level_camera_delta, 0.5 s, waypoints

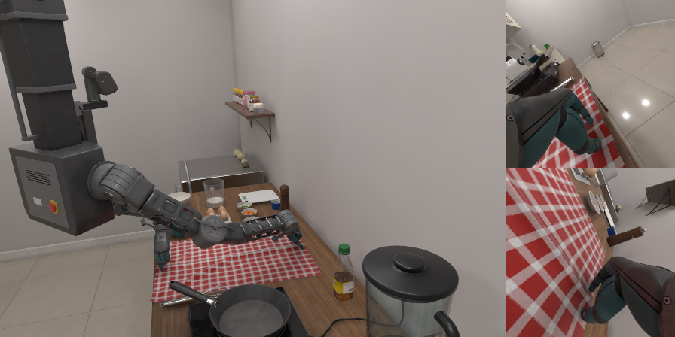R 162 813 1428, 49 87 10, -19 -1 98, 20, tips 13 23 125, 14 72 126, 6 43 74, -10 40 66. L -425 811 1313, 0 100 -2, -18 2 98, 18, tips 15 -24 125, 15 -70 126, 6 -44 74, -10 -40 66. Base. Camera 827, -2 30 95, 100 5 0

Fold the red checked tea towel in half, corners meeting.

R498507497498499500480t506539485i506462484m500500497r500500497 L499504498499500500482t504464486i506534487m500500496r500499496 B500500500
